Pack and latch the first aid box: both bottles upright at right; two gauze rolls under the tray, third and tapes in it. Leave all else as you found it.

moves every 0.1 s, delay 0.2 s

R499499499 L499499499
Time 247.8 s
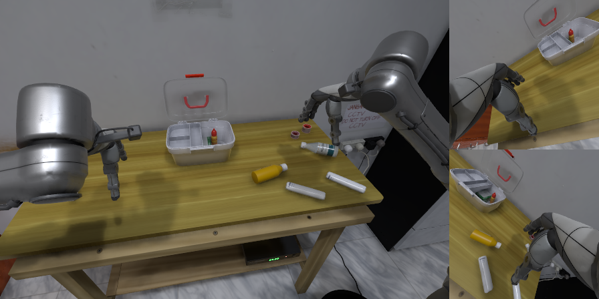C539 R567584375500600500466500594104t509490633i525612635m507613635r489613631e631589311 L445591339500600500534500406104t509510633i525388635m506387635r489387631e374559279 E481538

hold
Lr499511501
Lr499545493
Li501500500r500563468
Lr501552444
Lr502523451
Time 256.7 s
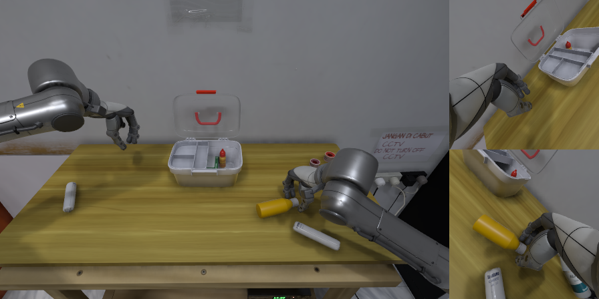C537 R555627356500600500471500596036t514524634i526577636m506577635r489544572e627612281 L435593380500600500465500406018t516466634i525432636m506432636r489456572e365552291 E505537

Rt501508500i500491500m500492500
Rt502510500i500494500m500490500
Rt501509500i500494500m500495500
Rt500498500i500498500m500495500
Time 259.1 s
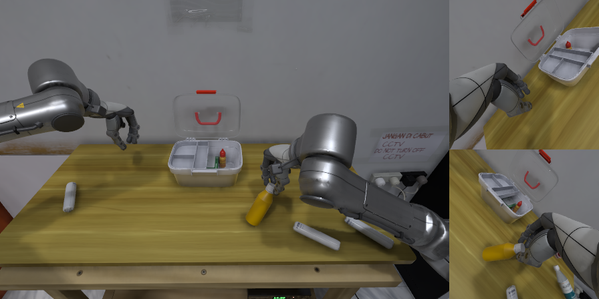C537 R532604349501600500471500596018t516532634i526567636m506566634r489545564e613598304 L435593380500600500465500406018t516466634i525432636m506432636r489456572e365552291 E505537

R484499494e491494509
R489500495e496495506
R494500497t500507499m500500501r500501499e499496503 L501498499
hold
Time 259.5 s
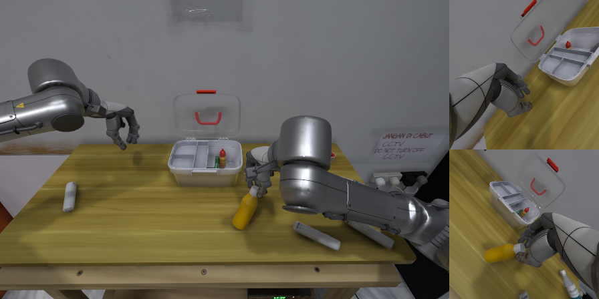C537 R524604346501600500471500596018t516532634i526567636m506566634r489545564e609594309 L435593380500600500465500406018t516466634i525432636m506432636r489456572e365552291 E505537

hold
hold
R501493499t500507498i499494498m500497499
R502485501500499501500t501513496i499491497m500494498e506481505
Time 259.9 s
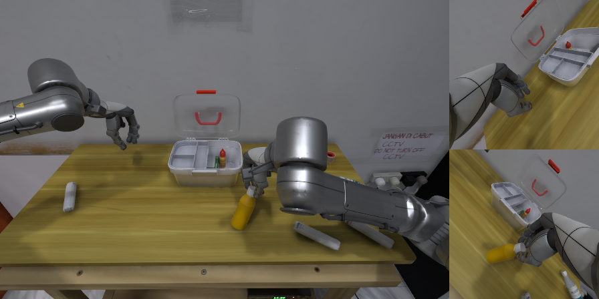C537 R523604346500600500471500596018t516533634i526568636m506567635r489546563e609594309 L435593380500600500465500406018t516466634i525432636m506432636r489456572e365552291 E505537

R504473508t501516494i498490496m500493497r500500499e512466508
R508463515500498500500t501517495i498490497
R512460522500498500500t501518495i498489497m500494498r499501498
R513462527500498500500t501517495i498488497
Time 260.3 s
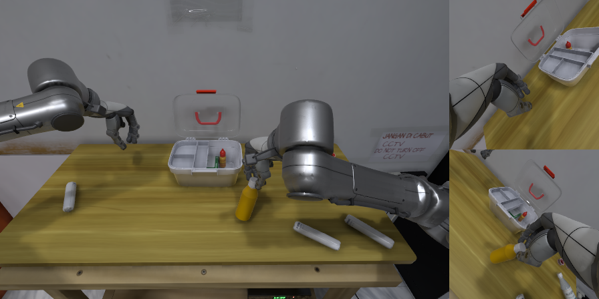C537 R525594350500600500469500595016t516534634i526567635m506565635r489546562e612582313 L435593380500600500465500406018t516466634i525432636m506432636r489456572e365552291 E505537

R512468525500498501500t501517494
R510475519501498501500t501517495
R508484512t501517495
R505489507501499500500t501517495
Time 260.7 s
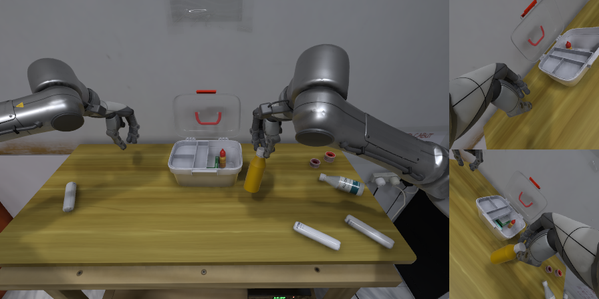C537 R529580360500600500466500594016t516534634i526567636m507565635r488547560e613573314 L435593380500600500465500406018t516466634i525432636m506432636r489456572e365552291 E505537

R502495503t501517495
R501498500t501517494
Rt501517494
Rt501517494
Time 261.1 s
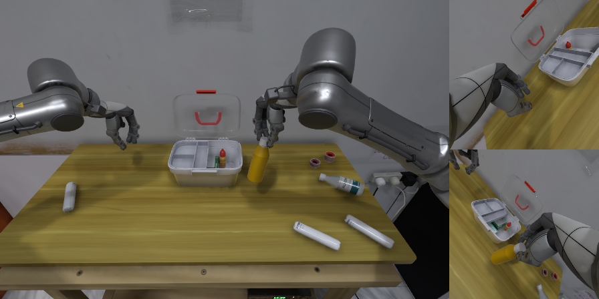C537 R530578363500600500465500594016t516534634i526567636m507565635r488547560e613571315 L435593380500600500465500406018t516466634i525432636m506432636r489456572e365552291 E505537

R500499500t501517495
R496499503501500499500t501517495
R490498507502500498500t501517495
R480497515503500497500t501517495
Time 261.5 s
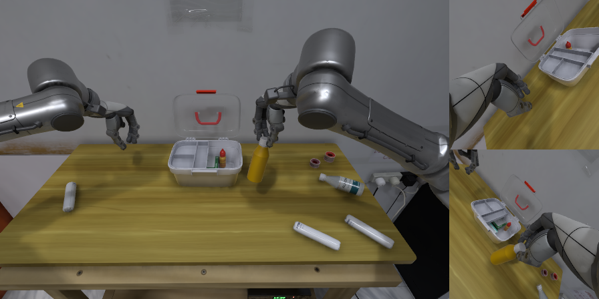C537 R529578363500600501465499594016t516534634i526567636m507565635r488547560e612571315 L435593380500600500465500406018t516466634i525432636m506432636r489456572e365552291 E505537

R471496523504500496500t501517495
R467497525505500495500t501517495
R468498524506500495500t501517495
R475498519507500495500t501517495
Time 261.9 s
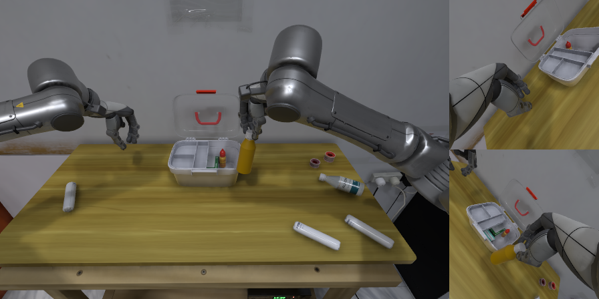C537 R518577372507600506465497594016t516534634i526567636m507565635r488547560e600567322 L435593380500600500465500406018t516466634i525432636m506432636r489456572e365552291 E505537

R481499514507500496500t501517495
R488502508505500497500t501517495
R494508504503500498500t501517495
R498518501502500499500t501517495
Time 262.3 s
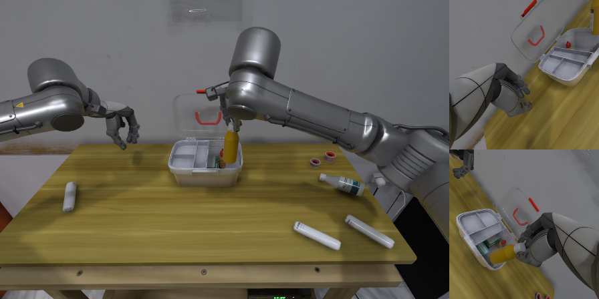C537 R510577380513598513465492593016t516534634i526567636m507565635r488547560e591564325 L435593380500600500465500406018t516466634i525432636m506432636r489456572e366552291 E505537

R500529500t501517495
R500533499t501517495
R501531499t501517495e503518496
R501524499t501517495i498488496e502512497
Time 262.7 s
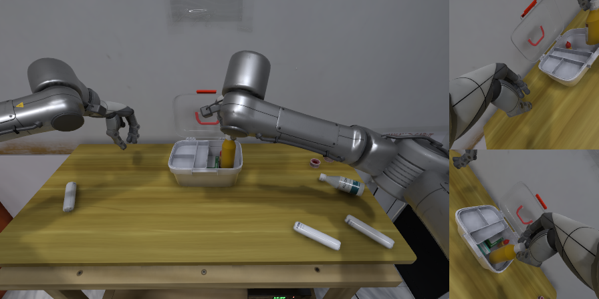C537 R509587380515598515465491593016t516534634i526567636m507565635r488547560e590569325 L435593380500600500465500406018t516466634i525432636m506432636r489456572e365552291 E505537

R501518498t501517495
R500514498t500517495
R501514498t500517495
R501511499t500517495
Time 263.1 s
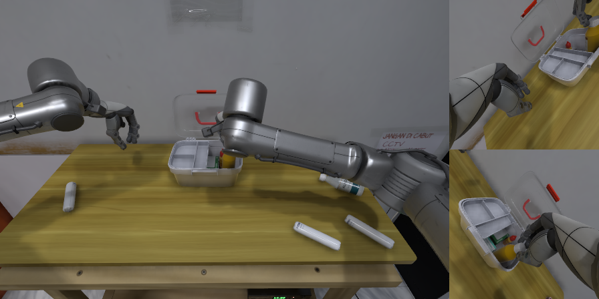C537 R509598380514598515465491593016t516534634i526567636m507565635r488547560e592576323 L435593380500600500465500406018t516466634i525432636m506432636r489456572e365552291 E505537

R501507499t500518495
R501504499t500518495
Rt500518494
Rt500517494
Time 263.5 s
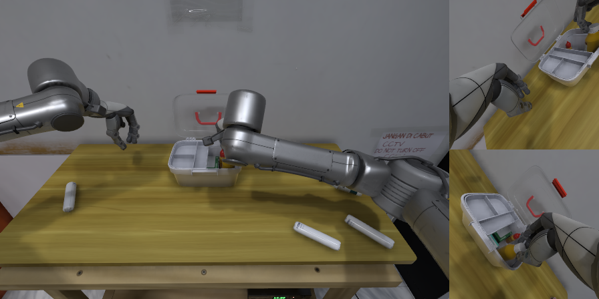C537 R509602380514598515465491593016t516534634i526567636m507565635r488547560e592579322 L435593380500600500465500406018t516466634i525432636m506432636r489456572e365552291 E505537

Rt500517494
Rt500513496i499491497m500496499
Rt500505499i500497499m500499500
Rt500500501i500501500m500501500
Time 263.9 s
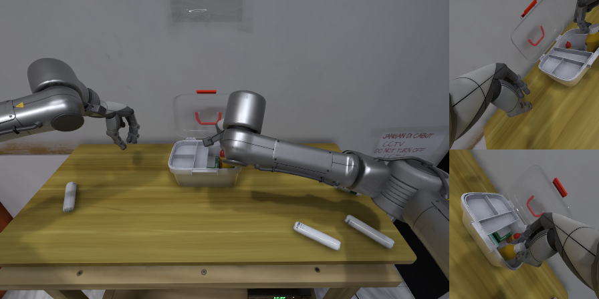C537 R509602380514598515465491593016t516534634i526567636m507565635r488547560e592579322 L435593380500600500465500406018t516466634i525432636m506432636r489456572e365552291 E505537

Rt500499500
Ri499501500m500501500
Rt500499500m500501500
Rt500498500i500503500m500503500
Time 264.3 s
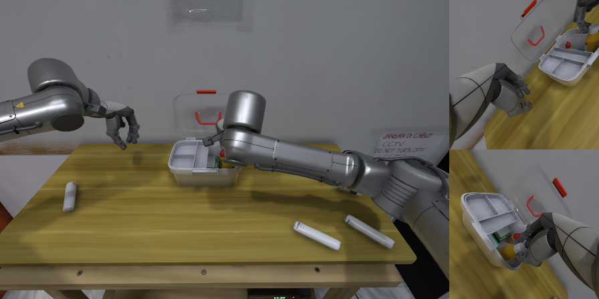C537 R509602380514598515465491593020t515532634i526569636m507566635r488547560e592579322 L435593380500600500465500406018t516466634i525432636m506432636r489456572e365552291 E505537

Rt499494500i500508500m500508500r500499503
Rt499494499i500507499m500508500r500499506
Rt499496500
Rt500499500r501499505
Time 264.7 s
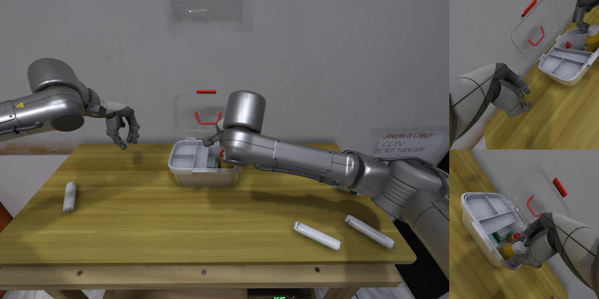C537 R509602380514598515465491593029t515528634i526574636m507572635r489546562e592579322 L435593380500600500465500406018t516466634i525432636m506432636r489456572e365552291 E505537

Rr501498504
Ri500499500r500498504
Rr500499503
hold
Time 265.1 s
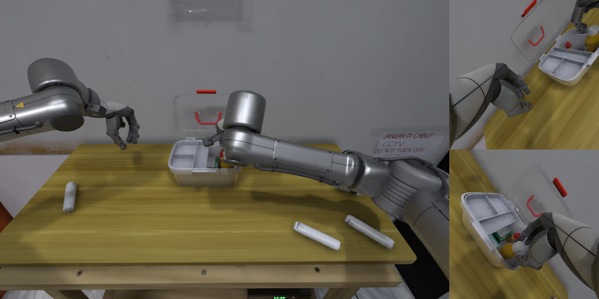C537 R509602380514598515465491593034t514526634i526576635m507575635r489544569e592579322 L435593380500600500465500406018t516466634i525432636m506432636r489456572e365552291 E505537

hold
R501492499
R501486499
R504482499
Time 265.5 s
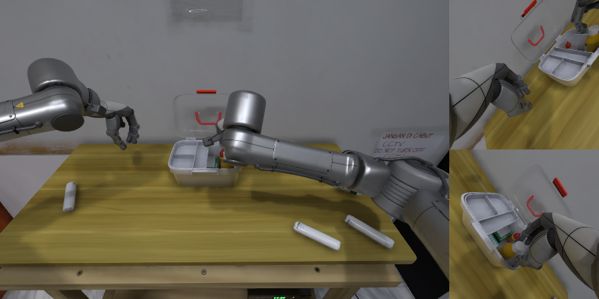C537 R509601380514598515465491593033t514526634i526575635m507575635r489544571e592578322 L435593380500600500465500406018t516466634i525432636m506432636r489456572e365552291 E505537

R510483499t500499500i500501500m500501500
R524491499500502501500
R538500499500505502500
R548506500500510503500e533507485
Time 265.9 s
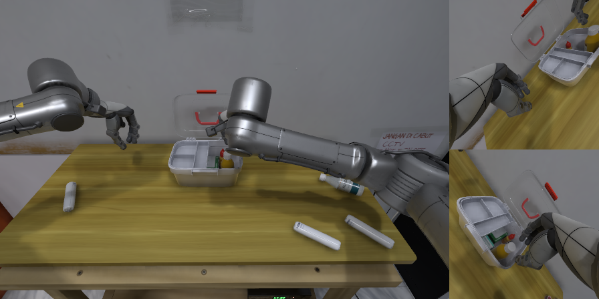C537 R514595380514598515466491594035t514525634i526576635m507576635r489544571e596576322 L435593380500600500465500406018t516466634i525432636m506432636r489456572e366552291 E505537

R553510500499514504500
R554512500499516504500
R553512501499516504500
R553512501498516504500
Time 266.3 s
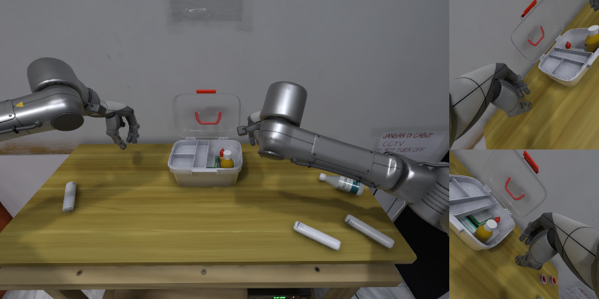C537 R532598381511599512481490598035t514525634i526576635m507576635r489544571e607578316 L435593380500600500465500406018t516466634i525432636m506432636r489456572e365552291 E505537

R554512500498517504500e527506479
R554512500498517504500
R553512500498517504500
R552512500498516503500
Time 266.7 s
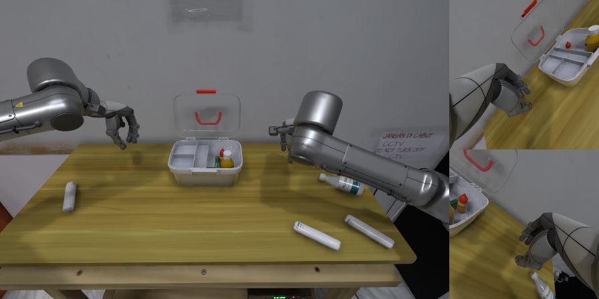C537 R558605382506600507510493599035t514525634i526576635m507576635r489544571e623584304 L435593380500600500465500406018t516466634i525432636m506432636r489456572e365552291 E505537

R549511501498516503500
R541509500498516503500
R533507500498516502500
R522504500498512501500e502499498
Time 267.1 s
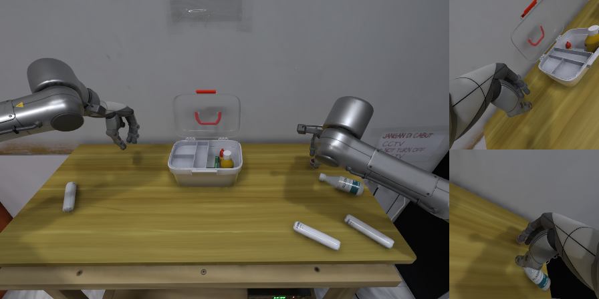C537 R578610382502600502534497594035t514525634i526576635m507576635r489544571e630586296 L434593380500600500465500406018t516466634i525432636m506432636r489456572e365552291 E505537

R513502500499508501500e501498500
R506500499
R502500499500501500500
R500499499
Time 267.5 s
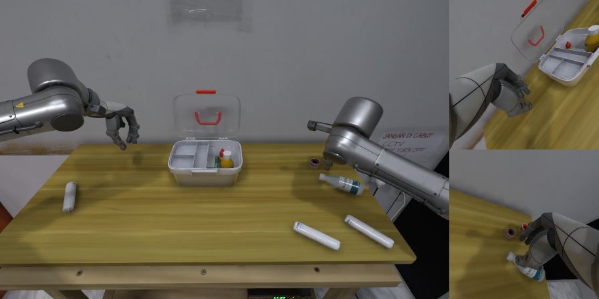C537 R585611382500600500546500589035t514525634i526576635m507576635r489544571e632586295 L435593380500600500465500406018t516466634i525432636m506432636r489456572e365552291 E505537

hold
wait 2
R500504499500501500500
R499510498
R498518498
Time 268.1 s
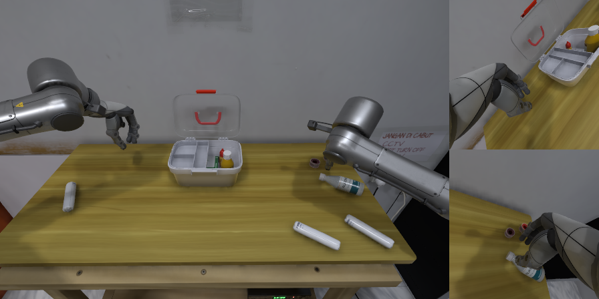C537 R585612382500600500546500589035t514525634i526576635m507576635r489544571e631586295 L435593380500600500465500406018t516466634i525432636m506432636r489456572e365552291 E505537

R498524498500501500500
R498525498
R499522498
R500515499
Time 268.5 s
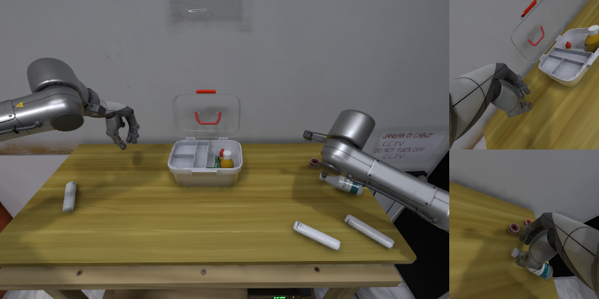C537 R584621382500600500548500588035t514525634i526576635m507576635r489544571e630590294 L435593380500600500465500406018t516466634i525432636m506432636r489456572e365552291 E505537

R500508499
R500503499
hold
hold
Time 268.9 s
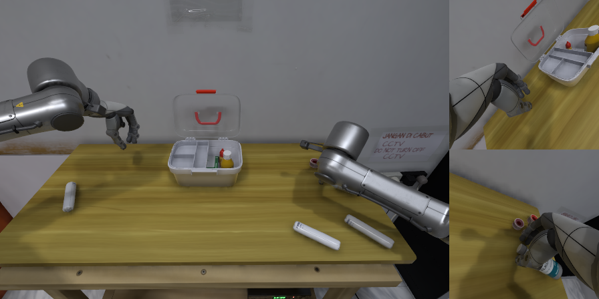C537 R584626382500600500548500588035t514525634i526576635m507576635r489544571e630594293 L435593380500600500465500406018t516466634i525432636m506432636r489456572e365552291 E505537

Rt500502500i500499500m500498500
Rt501506500i500495500m500495500
Rt501509500i500492500m500492500
Rt502510500i500490500m500490500
Rt501504500i500495500m500495500
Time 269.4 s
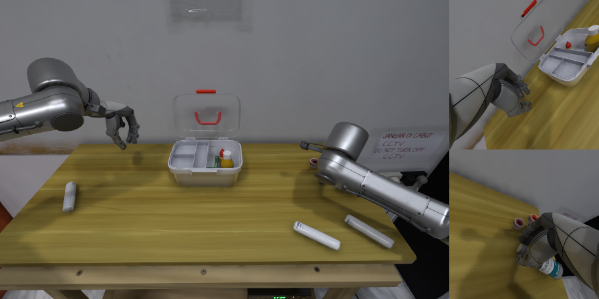C537 R584627382500600500548500588025t515530634i526572635m507571635r489544571e630594293 L435593380500600500465500406018t516466634i525432636m506432636r489456572e365552291 E505537

Rt500500499i500499500m500499500
Rt500505498i499499499m500498498r500500499
Rt501508498i499498499r500500497
Rt501507499
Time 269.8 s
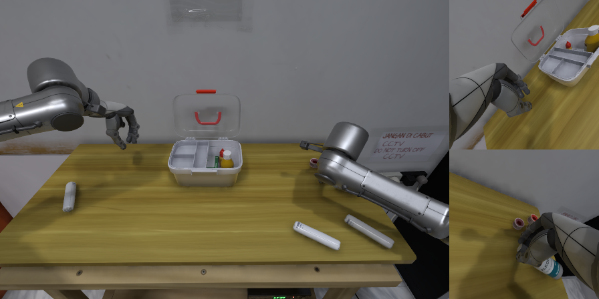C537 R584627382500600500548500588020t516532634i526568635m507568636r489544571e630594293 L435593380500600500465500406018t516466634i525432636m506432636r489456572e365552291 E505537

Rt500506499i500497499m500497499r500500497
Rt500505499r500500497
Rr500500497
hold
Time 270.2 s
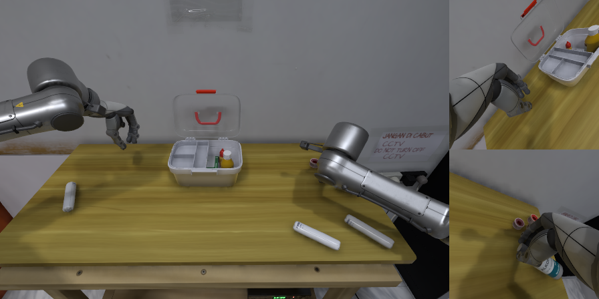C537 R584627382500600500548500588018t516533634i526568635m507568635r489544567e630594293 L435593380500600500465500406018t516466634i525432636m506432636r489456572e365552291 E505537

R501498499t500506498r500501498
R502493498
R504486497
R508477495t500506499r500501498e507485501
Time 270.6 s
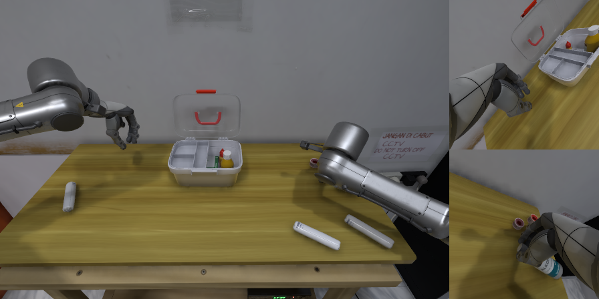C537 R584626382500600500548500588018t516533634i526568635m507568635r489544564e630594293 L435593380500600500465500406018t516466634i525432636m506432636r489456572e365552291 E505537

R511470493
R515468491
R519470489
R523473488
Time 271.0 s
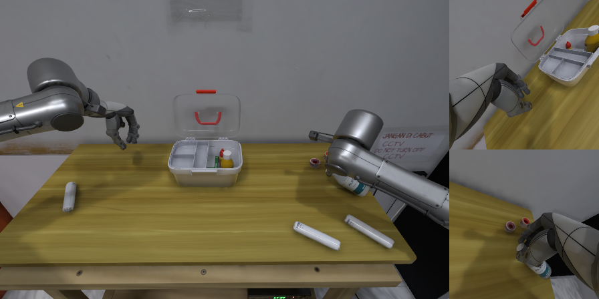C537 R588616379500600500548500588018t516533634i526568635m507568635r489545562e633589292 L435593380500600500465500406018t516466634i525432636m506432636r489456572e365552291 E505537

R525476486
R527481484
R529485483
R529490483
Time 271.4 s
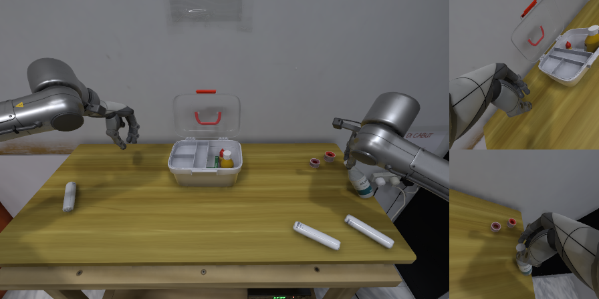C537 R599604374500600500548500588017t516534634i526568635m507566635r489545562e642581285 L435593380500600500465500406018t516466634i525432636m506432636r489456572e365552291 E505537

R528495484
R524498486
R520500489
R514501492e507494488
